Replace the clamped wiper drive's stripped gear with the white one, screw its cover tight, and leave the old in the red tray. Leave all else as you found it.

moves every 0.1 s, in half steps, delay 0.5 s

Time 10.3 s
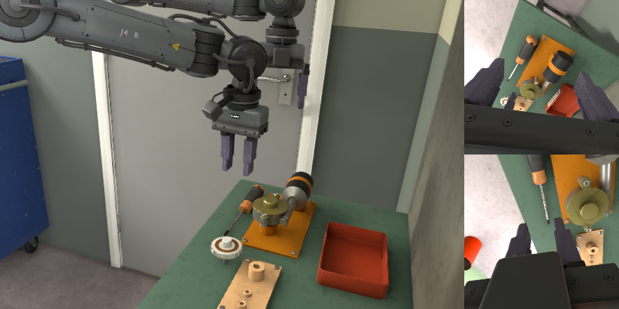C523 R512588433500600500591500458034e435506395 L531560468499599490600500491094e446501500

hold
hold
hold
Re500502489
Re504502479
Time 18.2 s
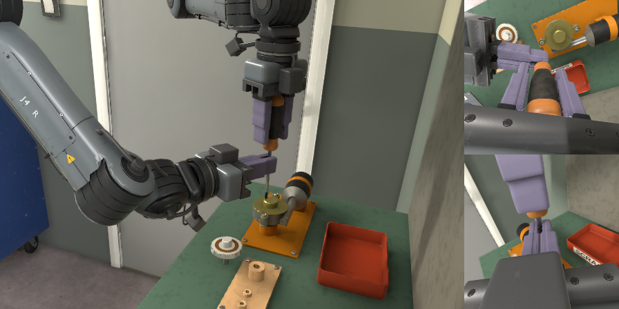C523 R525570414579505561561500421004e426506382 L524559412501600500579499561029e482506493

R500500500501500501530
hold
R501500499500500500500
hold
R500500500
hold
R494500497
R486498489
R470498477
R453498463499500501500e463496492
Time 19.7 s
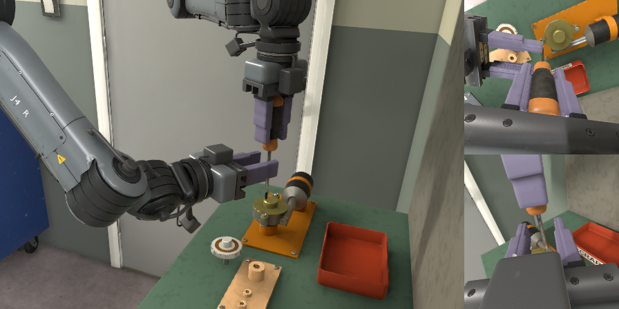C523 R522569411579505561561500421034e423506380 L524559412501600500579499561029e482506493

R484496496479500527526
R484496496478500529500
R483494497478500529500
R482494496479500527500
R483496495479500527500e482490519
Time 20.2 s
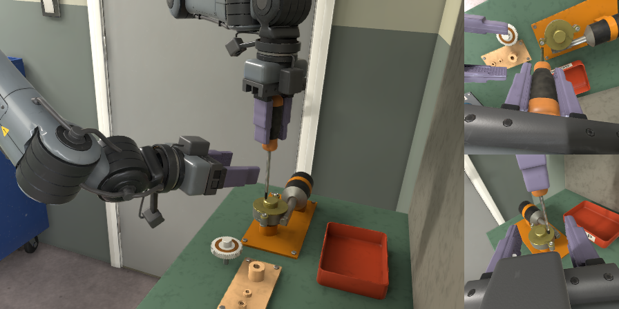C523 R511568405575530559561500421075e404502387 L524559412501600500579499561028e482506493

R483496495478500526500
R482494496478500526500
R480494495479500527500 L500504500
R483494495481500526500 L500514500
R486494495485500521500 L501522501
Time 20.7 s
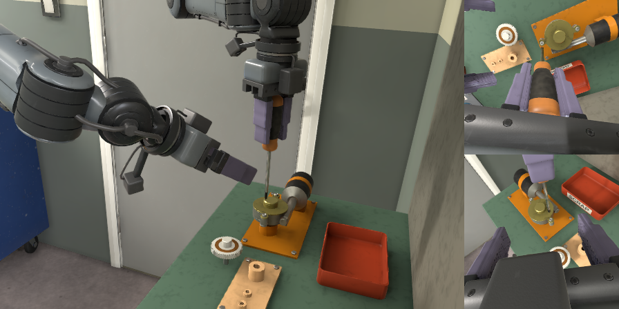C523 R506567403563560549561500421093e396499392 L524559412501600500579499561028e482506493

R490496496489500514500 L501524501
R494498497493500507500 L500518500
R497500500497500503500
R500500500 L500502500
hold
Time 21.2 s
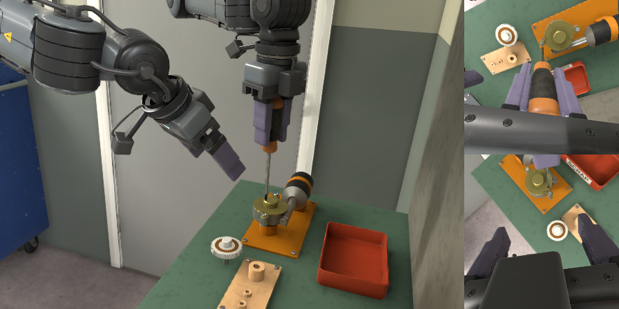C523 R502565402546582535561500421093e395498393 L524561412501600500579499561028e481506493

hold
L501500499501540501500
L501500499501582501500
L500500500500598500500
L499500501500598500500
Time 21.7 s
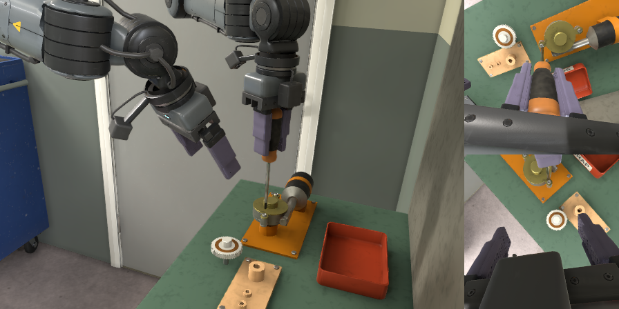C523 R500565402541586531561500421093e395498393 L524564413501600500579499561028e481506492

L500500500500596500500
R500500500 L501502499500596500500
L500502500500598500500
L500500500500598500500
L501500499500596500500
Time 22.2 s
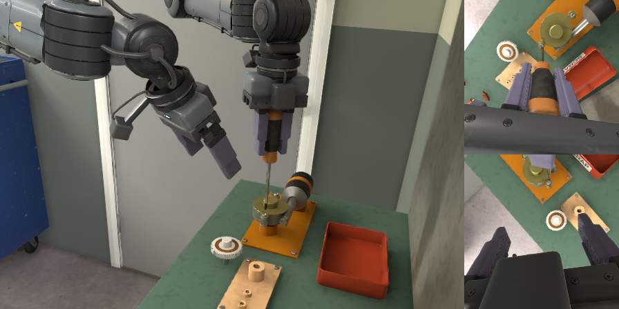C523 R500565402541586532561500421093e395498393 L524564412501600500600499505028e481506492

L501500499501596501500
L500502500501598501500
L499502499500598500500
L500500500500596500500
L500500500500596500500e510498487
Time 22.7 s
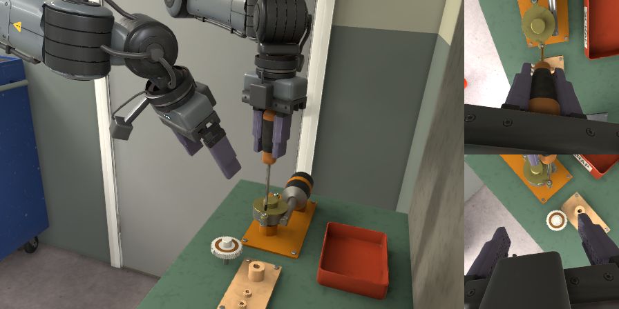C523 R500565402541585532561500421093e395498393 L524565412501600500563499422028e482505490

L500502500501596501500
L500502500501598501500
L501500499500598500500e515496490
L500500500500596500500e507498498
L497502500500596500500e503498500
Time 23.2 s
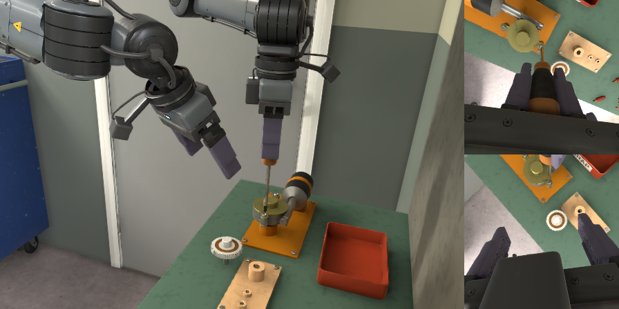C523 R500565402541585532561500421093e395498393 L524565412501600500483500401028e484505487

L499502499500590500500e504498499
L500500500500556500500
L500500500500520500500
hold
hold
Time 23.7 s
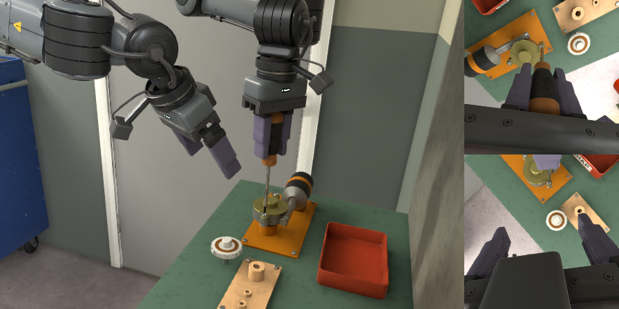C523 R500565402541586532561500421093e395498393 L524566412500600500410500455028e488504484

L503500500
L504502501
L503508503501500499500
L501510501501492499500
L501506501500454500500
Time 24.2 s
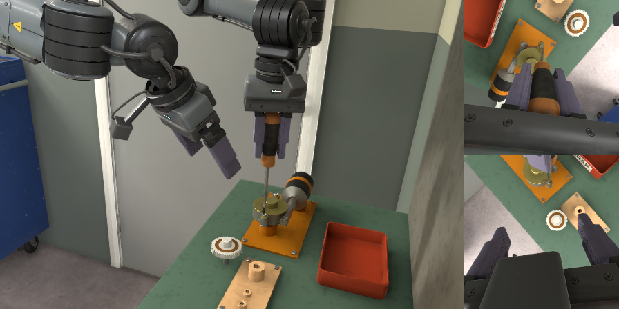C523 R500565402541585532561500421093e395498393 L524566412500600500400500498028e489504483

L500506500499416499500
L499506501499398499500
L500506500499394499500
L501506501499394499500
L501506501499394499500
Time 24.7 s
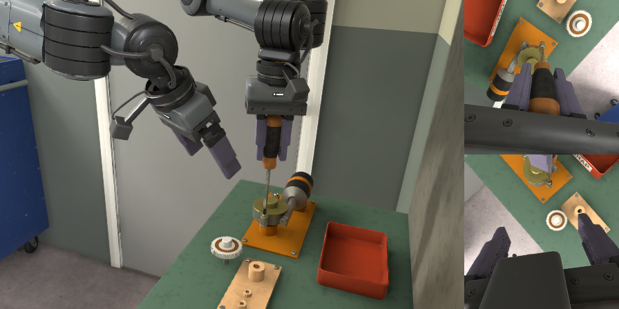C523 R500565402541585531561500421093e395498393 L524567412500600501401501483028e490504484

L501506501499394499500
L499504501499394499500
L500504500499394499500
L500504500500394500500
L500504500499394501500
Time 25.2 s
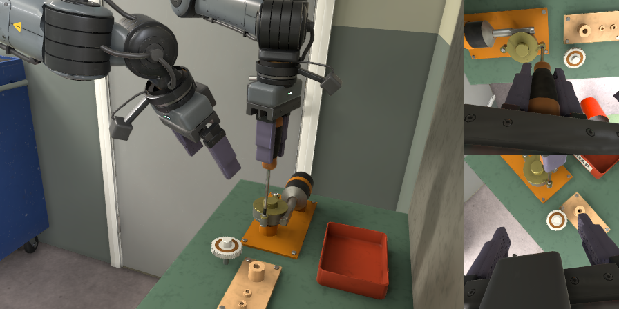C523 R500565402541586532561500421093e395498393 L524567412500600501460501409028e484505488

L500504500499394499500
L500504500499394499500
L501504501497394500500
L500504500499394499500
L500504500499394499500
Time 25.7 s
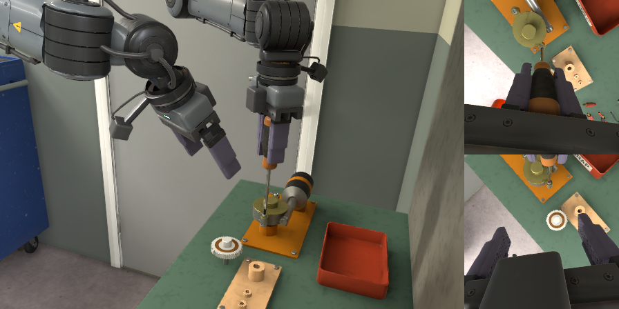C523 R500565402541586532561500421093e395498393 L524567412499600501556502417028e481506490

L501504499499394499500
L501504499499394499500
L503504500499394499500e498498484
L501504501499394499500
L501504501499394499500
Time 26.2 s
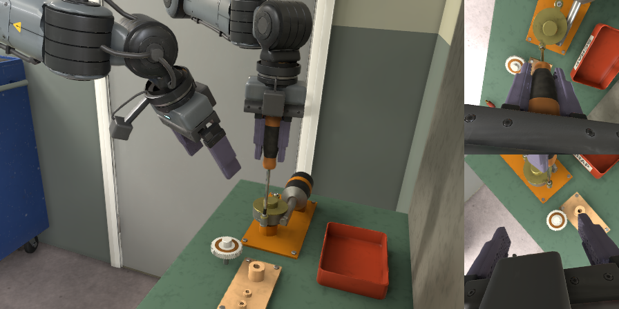C523 R500565402541586532561500421093e395498393 L524567412499600500600501503028e480506491

L501504501499394499500
L503504500499394499500
L503504500499394499500
L501504501499394499500
L501504501499394499500
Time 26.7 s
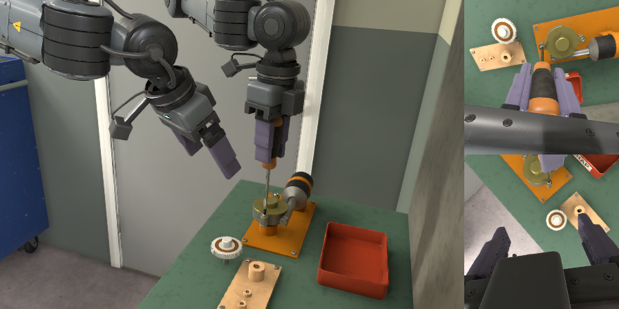C523 R500565402541586531561500421093e395498393 L524567412499600500560500580028e481505488

L501504501500394497500e493498487
L501504501500394497500e497502503
L500504503499394499500e492502500
L500504500501394499500e499500499
L501504501501394499500e497500500
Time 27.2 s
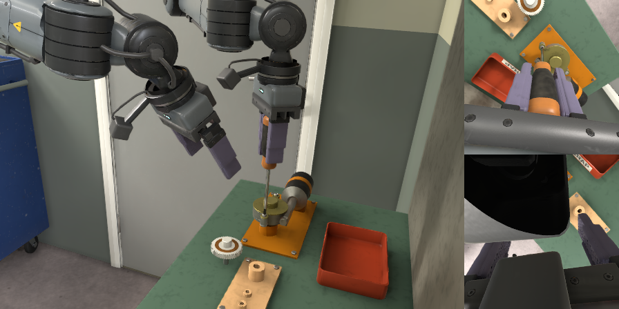C523 R500565402541586531561500421093e395498393 L524567412500600499455500589028e481504480

L500504503500394497500e496502501
L499504501500394497500e497502503
L500504503499394499500e496502501
L500506503500394500500e496500496
L500506500501402499500e497498492
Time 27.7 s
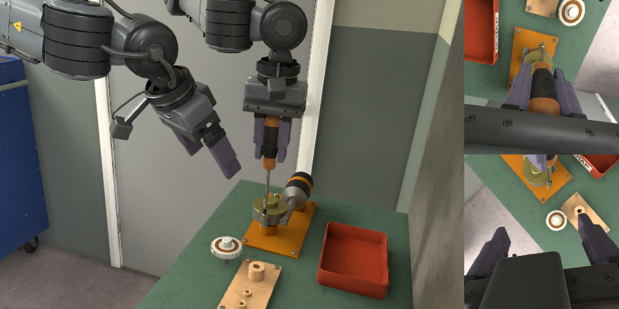C523 R500565402541585531561500421093e395498393 L524567412500600500402500520028e482504480

L499506501501438499500
L499506501499478499500
hold
hold
L500498500
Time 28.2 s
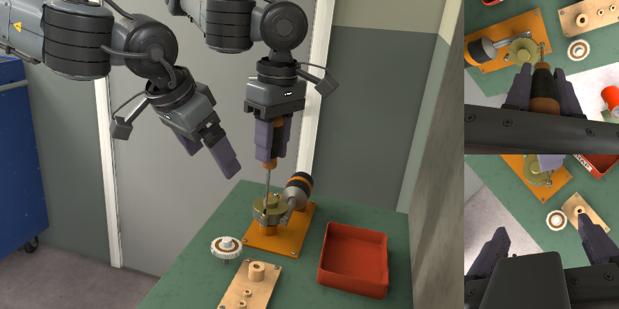C523 R500565402541586531561500421093e395498393 L524567412500600501430501428028e482504480

L501492501500508500500e510504518
L500490500500546500500e512506528
L500494500500588500500
L497500500500606500500
L500500500500608500500
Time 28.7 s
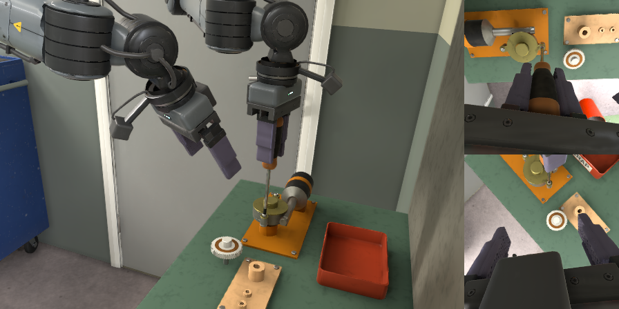C523 R500565402541586531561500421093e395498393 L524567412500600501444501417028e482503479

L501500499499608501500
L501500499499608501500
L500500500500606500500
L499500501500606500500
L500500500500608500500
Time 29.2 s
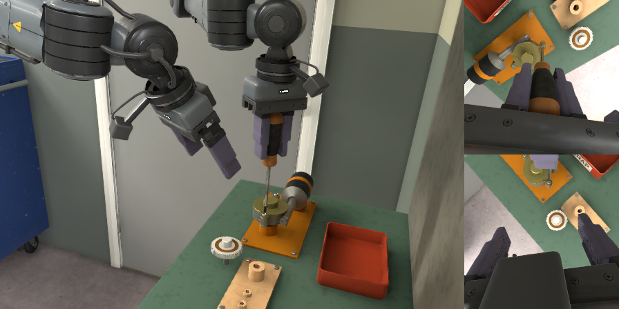C523 R500565402541585532561500421093e395498393 L524566413501600501402501479028e484505486

L500498500500608500500
L500498500500608500500
L499500499501608501500
L500500500501608501500
L500500500499608501500
